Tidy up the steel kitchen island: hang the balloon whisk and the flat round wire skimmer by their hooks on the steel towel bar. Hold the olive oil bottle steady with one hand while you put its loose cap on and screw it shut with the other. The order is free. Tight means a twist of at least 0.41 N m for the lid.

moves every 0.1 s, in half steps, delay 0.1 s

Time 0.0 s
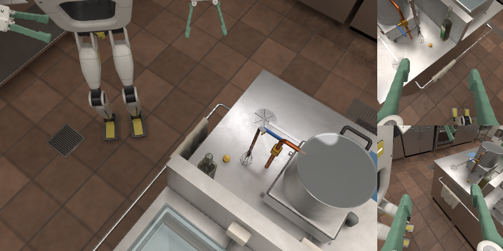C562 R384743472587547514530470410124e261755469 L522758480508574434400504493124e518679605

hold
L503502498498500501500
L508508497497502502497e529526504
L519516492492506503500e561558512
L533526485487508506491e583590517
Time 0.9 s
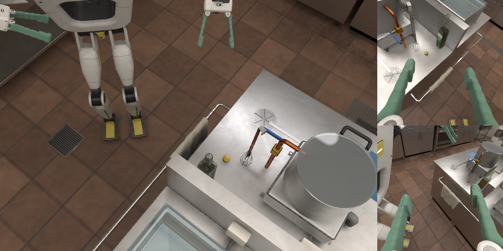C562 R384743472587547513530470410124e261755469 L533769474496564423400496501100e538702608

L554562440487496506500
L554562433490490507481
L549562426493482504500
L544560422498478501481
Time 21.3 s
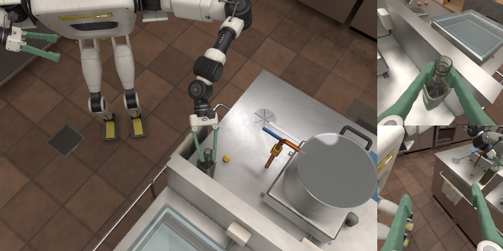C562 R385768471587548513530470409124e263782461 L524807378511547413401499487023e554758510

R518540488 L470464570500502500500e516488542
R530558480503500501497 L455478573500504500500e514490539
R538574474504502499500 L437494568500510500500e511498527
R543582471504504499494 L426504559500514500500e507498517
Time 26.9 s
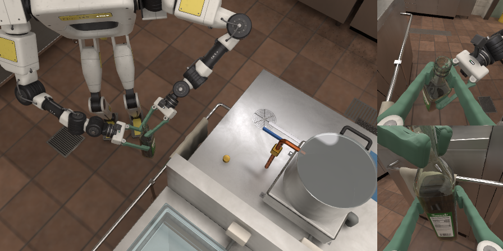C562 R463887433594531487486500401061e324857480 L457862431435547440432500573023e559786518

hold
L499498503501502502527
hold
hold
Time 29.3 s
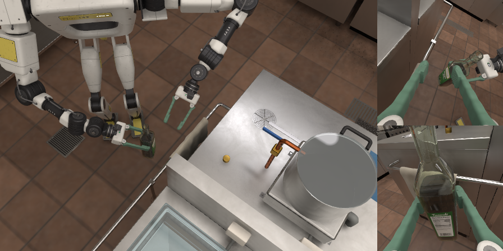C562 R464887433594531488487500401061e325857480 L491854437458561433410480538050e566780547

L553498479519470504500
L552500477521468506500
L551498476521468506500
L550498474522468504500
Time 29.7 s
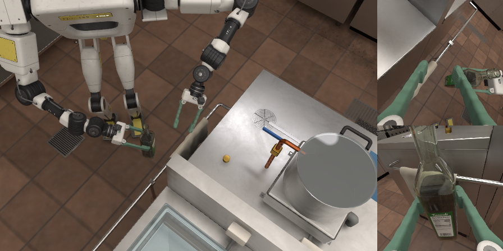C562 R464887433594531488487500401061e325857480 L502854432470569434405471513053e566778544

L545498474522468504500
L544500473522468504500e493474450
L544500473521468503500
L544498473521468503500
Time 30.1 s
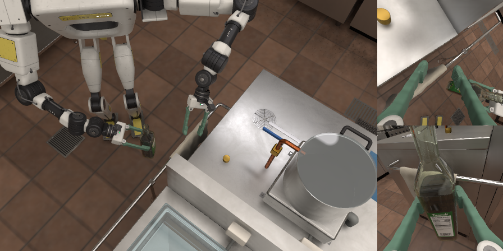C562 R464887433594531488487500401061e325857480 L513854426481578440407467486053e564774536

L543500474521468506500
L542498472521468506500
L540500473522468504500
L539500472522468504500
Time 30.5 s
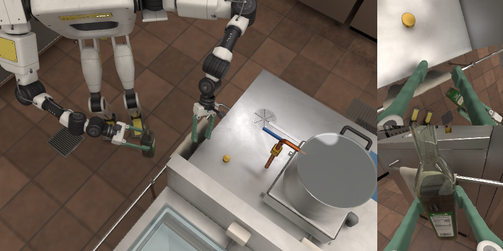C562 R464887433594531488487500401061e325857480 L522854420491586450414467460053e562770525

L536500471522468504500
L534498472521470503503
L535500474521470503500
L537500476519468504500
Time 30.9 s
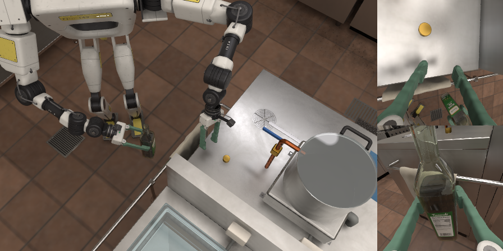C562 R464887433594531488487500401061e325857480 L530854414497593463428473437056e556766512

L534502475521468506500e459482436
L532502476522468504500
L530502477521468503500
L529504483521468503500
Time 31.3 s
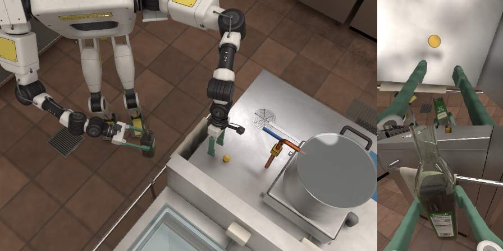C562 R464887433594531488487500401061e325857480 L537855409500598478446482418056e547763498

L528504484521468503500
L525506488520470501500e427494426
L523506492517472501500
L519500492513474501500
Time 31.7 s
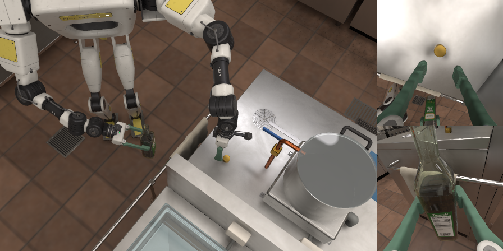C562 R464887433594531488487500401061e325857480 L543856406500600493467494406056e534763483

L511504498510482501500
L507502500507490500500
hold
hold
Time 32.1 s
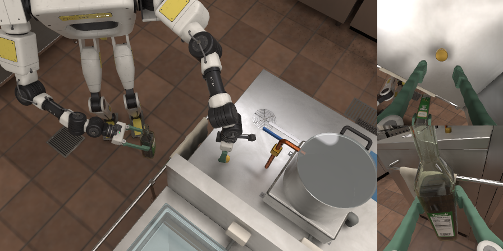C562 R464887433594531488487500401061e325857480 L546856405499600500478500402056e521766473

hold
hold
L502506499
L506514498500498500497
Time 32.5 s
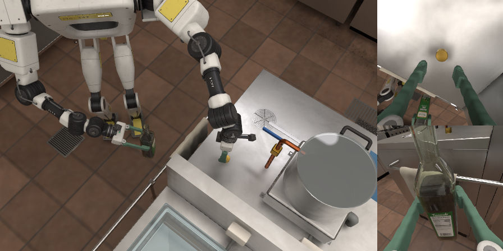C562 R464887433594531488487500401061e325857480 L546856405500600500478500402056e521767472

L509526499e495514496
L512536497499500498496e497522495
L512542497e492532491
L511544495e487534492
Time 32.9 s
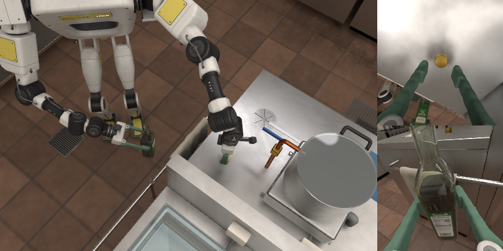C562 R464887433594531488487500401061e325857480 L548863404500600500479500402051e519770471

L507538496e490528492
L504530499
L503518501
L500512500500500500497
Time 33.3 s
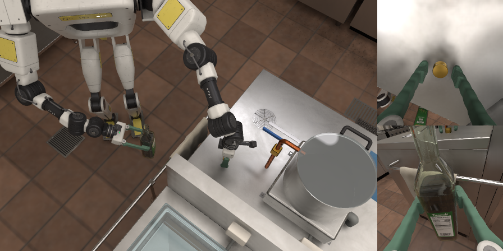C562 R464887433594531488487500401061e325857480 L549871404500600500479500402051e517776469

hold
hold
L500506500500500500490
L500506500500500500490
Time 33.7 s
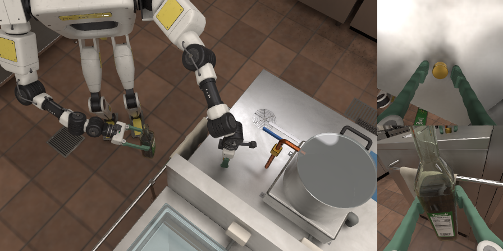C562 R463887433594531488487500401061e325857480 L549871404500600500479500402047e516778469

L501504502500500500460
L500504500500500500490
L500504500500500500468
R500496500
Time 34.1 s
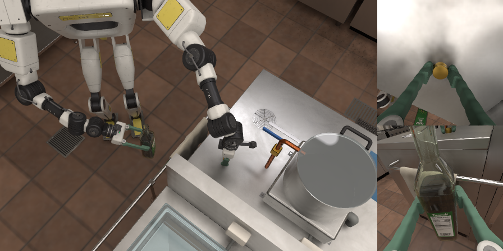C562 R463887433594531488487500401061e325857480 L549871404500600500479500402031e516778469

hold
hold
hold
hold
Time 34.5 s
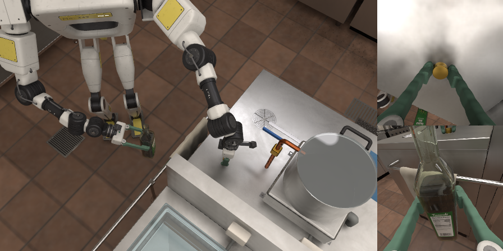C562 R464887433594531488487500401061e325857480 L549871404500600500479500402031e516778469

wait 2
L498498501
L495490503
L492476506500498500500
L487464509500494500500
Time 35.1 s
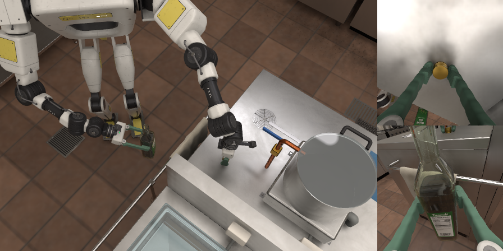C562 R464887433594531488487500401061e325857480 L548870404500600500479500402031e518776469

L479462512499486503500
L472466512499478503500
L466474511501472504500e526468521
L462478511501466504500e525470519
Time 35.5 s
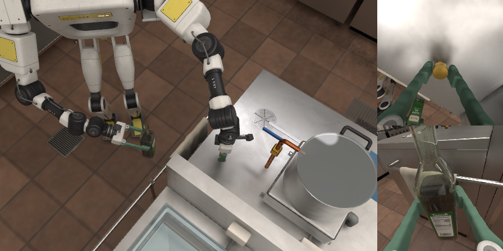C562 R464887433594531488487500401061e325857480 L544862406500600499491499400032e524770474

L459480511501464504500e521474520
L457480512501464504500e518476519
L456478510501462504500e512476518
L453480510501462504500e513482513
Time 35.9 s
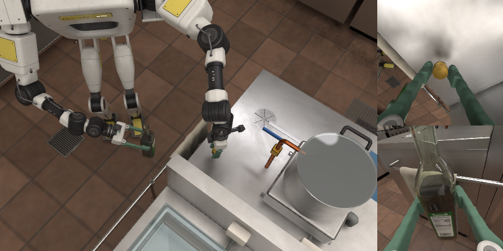C562 R464887433594531488487500401061e325857480 L535858408497600499518499402032e529763479

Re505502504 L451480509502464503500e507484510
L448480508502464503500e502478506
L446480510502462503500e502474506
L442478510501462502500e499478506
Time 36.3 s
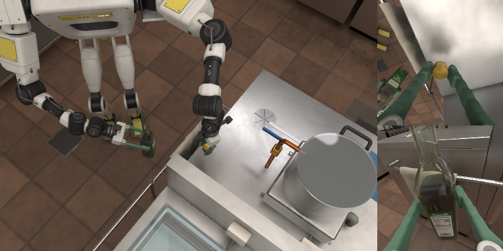C562 R464887433594531488487500401061e325857481 L524854410496600498544501410031e531759481

L438482512503464501500e497480502
L436482512503464501500e489478498
L434482513503464501500e489478498
L428478512503462501500e484478494
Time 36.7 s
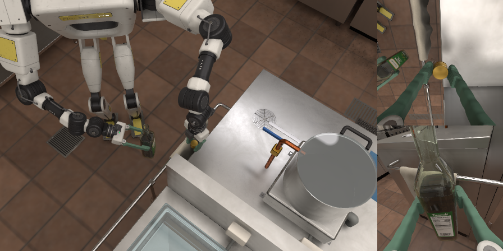C562 R464887433594531488487500401061e325857481 L511850412496600498567501426031e530754482

L426484516502462499500e480478492
L423484518502464499500e479482490
L420486520502464499500e472478487
L421488522503462498500e468478485
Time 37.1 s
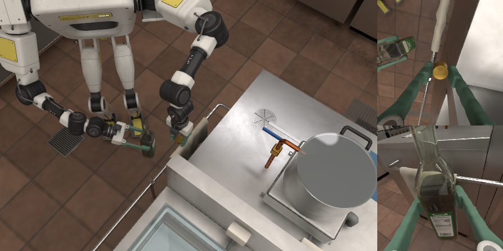C562 R464887433594531488487500401061e325857481 L495847415498600498585501447031e526750480

L417490524503462498500e466478485
L417492527502462499500e464476486
L416492530503464501500e467482486
L417494531503464501500
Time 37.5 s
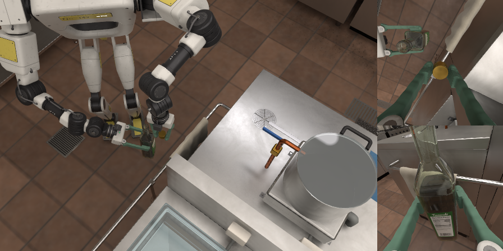C562 R464887433594531488487500401061e325858481 L477845420500600499596500473031e519744477

L425496528503466501500
L437496525500472500500
L456500520500480500500e480494492
L472500512501488502500e479488494
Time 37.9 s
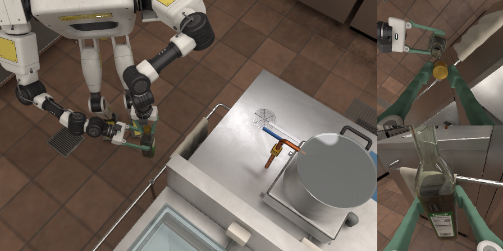C562 R464887433594531488487500401061e325858481 L462844426500600500600500495031e513744474

L486498507501494502500
hold
hold
hold
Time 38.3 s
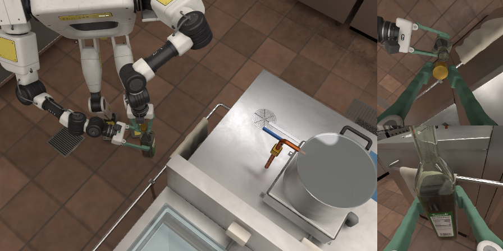C562 R464887433594531488487500401061e325857481 L460844427500600500600500499031e511742473

L499500503
L500502507
L503504515
L504508521
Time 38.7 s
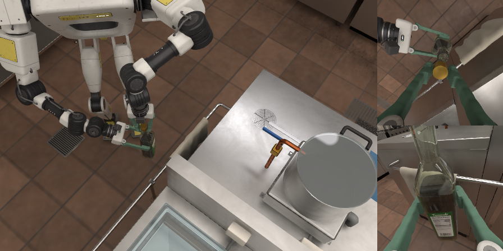C562 R464887433594531488487500401061e325857481 L460844428500600500600500499031e511743473

L504512524
L502514521
L501516512
L499518506
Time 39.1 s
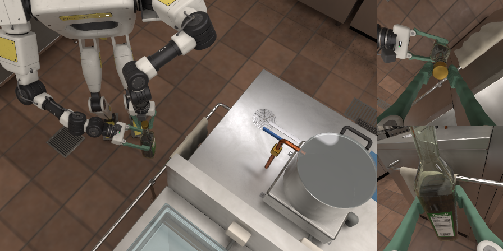C562 R464887433594531488487500401061e325857481 L461847432500600500600500499031e514744474

L501518502
L501518502
L500518500
L498516501
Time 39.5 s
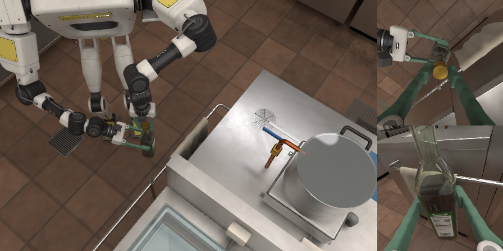C562 R464887433594531488487500401061e325857481 L461851433500600500600500499031e515746474

L498510501
hold
L501502502
hold
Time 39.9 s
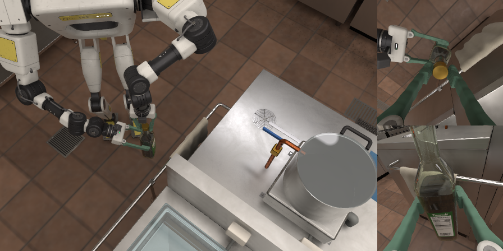C562 R464887433594531488487500401060e325857481 L461853433500600500600500499031e515748473

hold
L500502500499510498500
L500502500499524498500
L501500502499546498500e494486502
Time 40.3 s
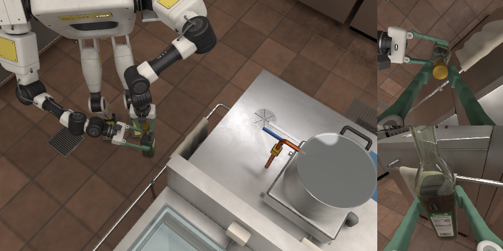C562 R464888433594531487487500401060e325857481 L461853433500600500600500494031e515748473

L501500502499568498500
L501500502499586498500e489480502
L500502500500596500500
L500500500500600500500
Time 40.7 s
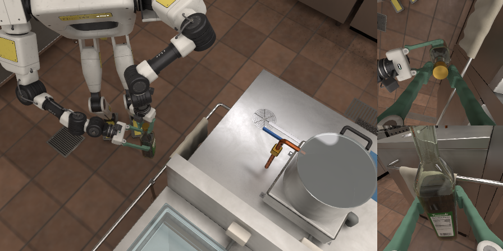C562 R464888433594532488487500401060e325857481 L461853433500600500583500444031e514745474

L501500502499602498500e487480502
L501500502499602498500
L501500502499602498500e485476503
L500500500500602500500
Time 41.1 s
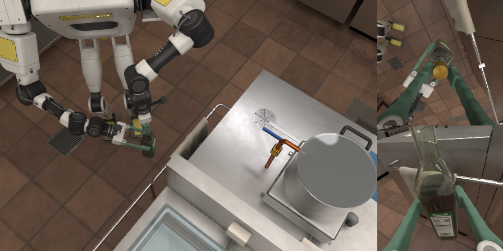C562 R464887433594532488487501401060e325857480 L461853433500600500522500402031e512741474

L500500500502602499500e485478503
L500500500502600499500
L501500502500600500500e482480502
L502498499500602500500
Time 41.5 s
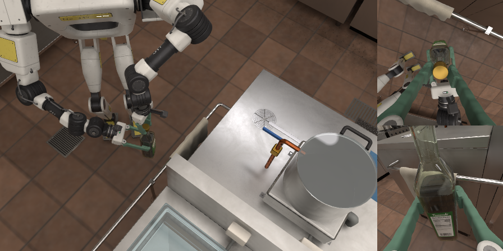C562 R464887432594532488487502401060e326857480 L461853433500600499449499414031e509737475

L503500501502602499500
L500500500501602497500e474478501
L500500500501602497500
L500500500501602497500
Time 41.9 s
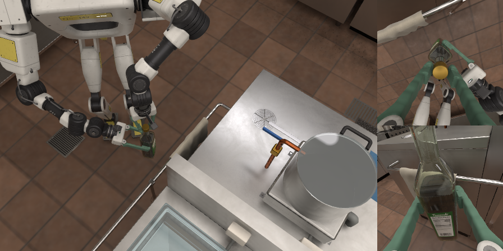C562 R464887432594531488487502401060e326857480 L461853433499600500404499472031e506733476

L502498499499602498500e475478502
L502500499499602498500
L499498498499600498500e471476503
L499500498499600498500
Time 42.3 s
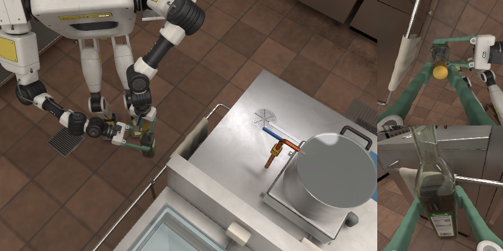C562 R464887432594531488487501401060e325857480 L461853433499600500411499546031e502728477

R498498504498498501500 L499498498499602498500
L499498498500602500500e473480503
R501498504 L499500498500602500500
L497498499500600500500
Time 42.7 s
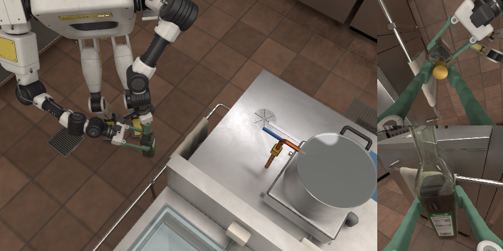C562 R464887432594531488487501401060e325857480 L461853433500600500466500594031e497724477

L498498501500600500500e492494503
L500498500498600501500e501498502
L500500500500600500500e503500501
L500498500500594500500e515510497
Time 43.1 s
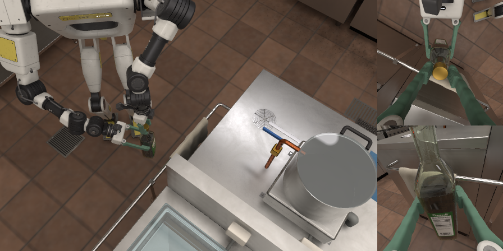C562 R464887433594532487486501401060e325858481 L461853433500600500537500593031e494722477

L498500501500584500500e534526494
L500498500500564500500e534528494
L500498500500542500500e524522496
L498498501500522500500
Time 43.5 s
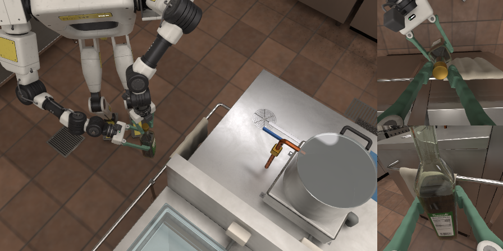C562 R464887433594531487486501401060e325858481 L461853433500600500578500562031e500727477

hold
hold
L501500502500502500500
hold
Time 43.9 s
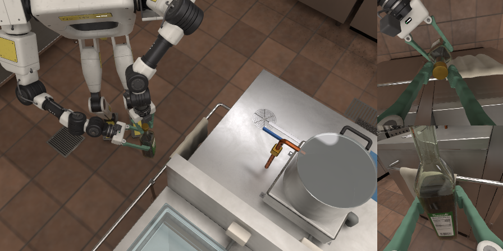C562 R464887433594531488487501401060e325858481 L461853433500600500582500558030e501728476

hold
L498498501e503506498
R498496501500494500500 L498498501502506499500e507510496
R498498501500488500500 L498500501500510500500e509512496
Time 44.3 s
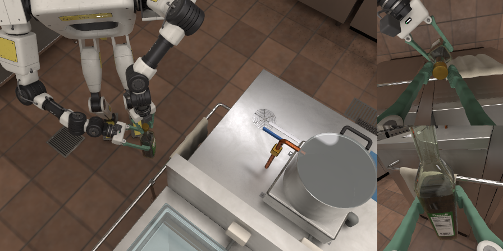C562 R464887433594531488487500401060e325858481 L461853433500600500582500557030e502728476

R500498500500484500500 L500500500500514500500e511510498
R499498503500478500500 L501498502500518500500
R499496503500474500500 L498496501500520500500e507506500
R498498504500474500500 L498498501500520500500
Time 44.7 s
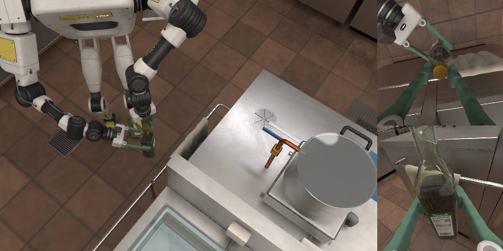C562 R464887433595531498498500400060e327854476 L461853433500600500587500550031e504730476

R498498504500478500500 L501500502502518499500e508510497
R498496501500484500500 L501498502500512500500
R497496499500488500500 L501498502500508500500e511512498
hold
